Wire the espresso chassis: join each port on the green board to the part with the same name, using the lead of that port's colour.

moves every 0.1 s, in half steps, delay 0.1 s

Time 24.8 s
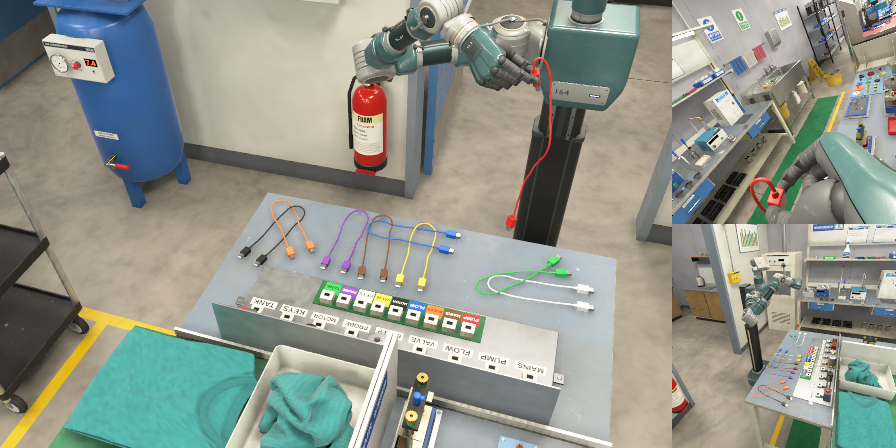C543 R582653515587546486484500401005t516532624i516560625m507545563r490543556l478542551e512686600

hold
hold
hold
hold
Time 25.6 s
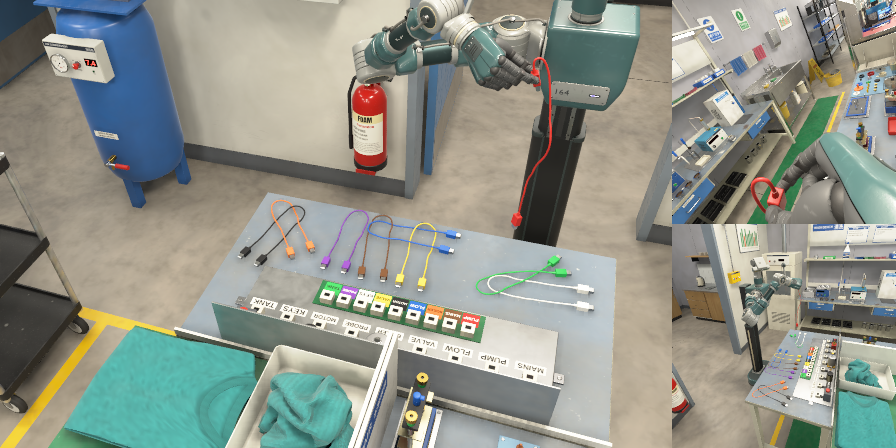C543 R582653515587546486484500401005t516532624i516560625m507545563r490543556l478542551e512686600

hold
hold
hold
hold
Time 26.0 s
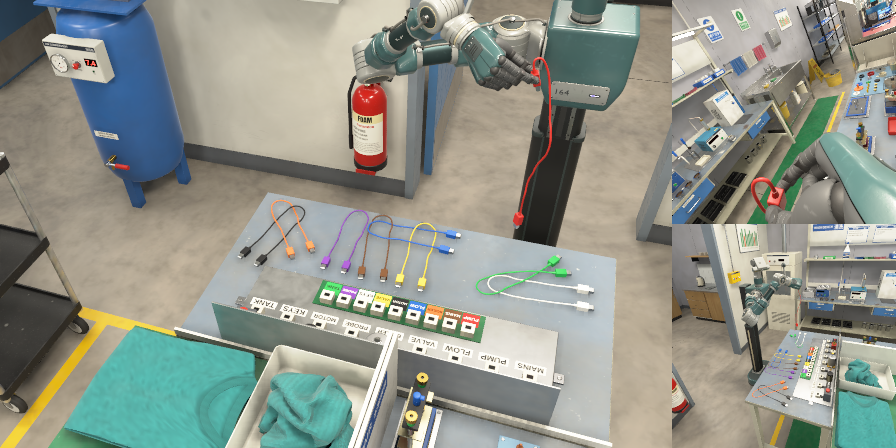C543 R582653515587546486484500401005t516532624i516560625m507545563r490543556l478542551e512686600

hold
hold
hold
hold
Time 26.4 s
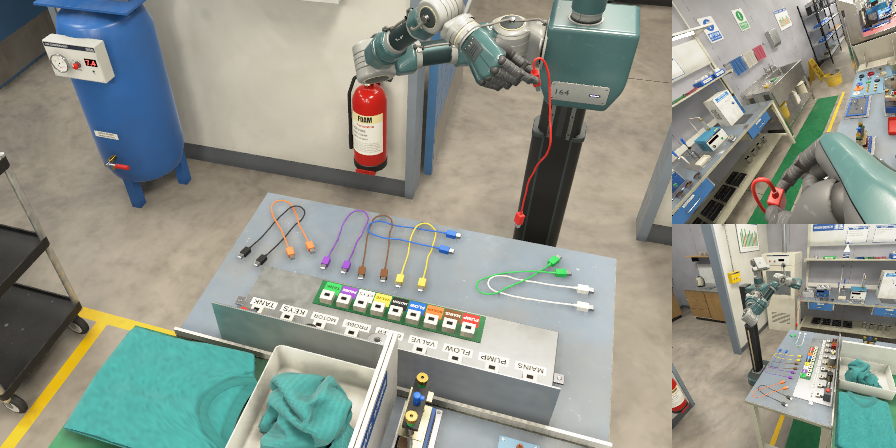C543 R582653515587546486484500401005t516532624i516560625m507545563r490543556l478542551e512686600

Rt500513497
hold
hold
hold
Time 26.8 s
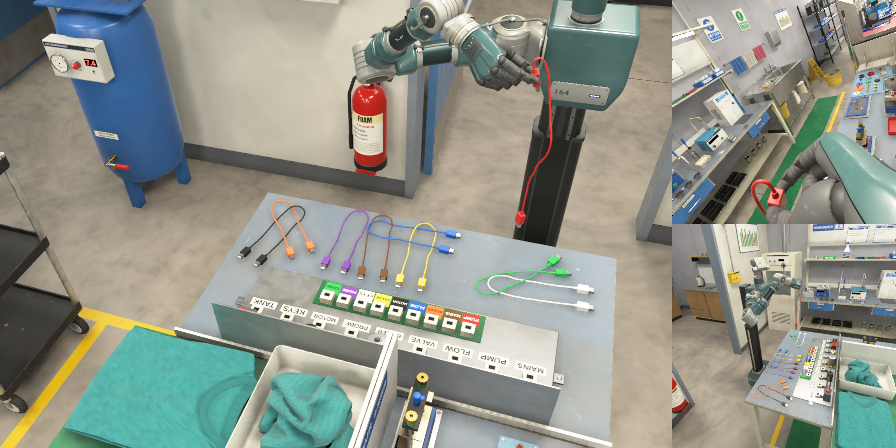C543 R582653515587546486484500401005t515532624i516560625m507545563r490543556l478542551e512686600

hold
hold
hold
hold
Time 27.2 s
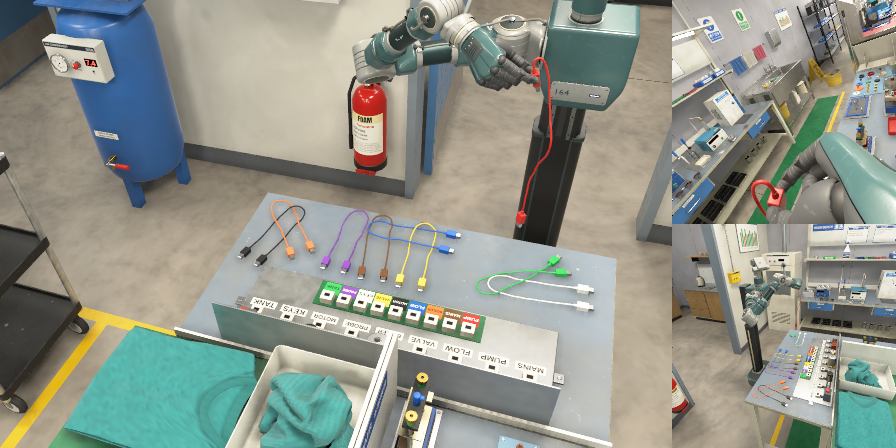C543 R582653515587546486484500401005t515532624i516560625m507545563r490543556l478542551e512686600

hold
hold
hold
R483500510
